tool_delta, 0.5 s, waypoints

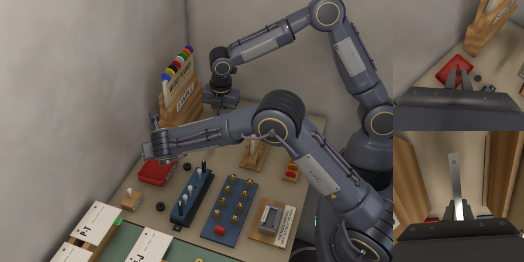R 52 847 1009, 0 100 0, 92 0 -39, 18. L -137 847 870, -17 74 65, 97 0 26, 12. Base. Camera 962, -2 66 75, 100 3 0

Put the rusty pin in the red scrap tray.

R500500499499500500483 L476496532510515490488 B500500500
